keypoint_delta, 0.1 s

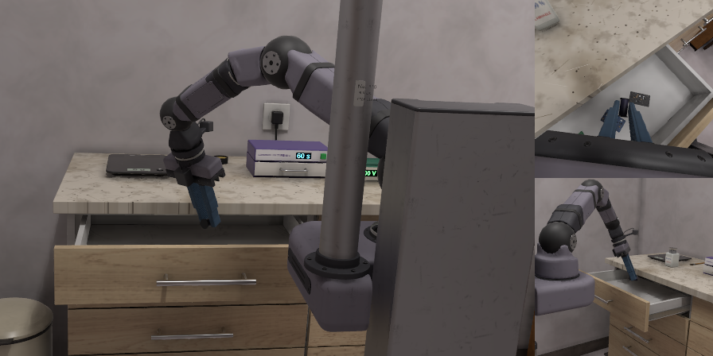R -103 452 1438, 25 91 34, 82 -1 -58, 21. Camera 552, 1 24 97, 100 -6 0

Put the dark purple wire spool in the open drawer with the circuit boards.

R506544507502501496492501504
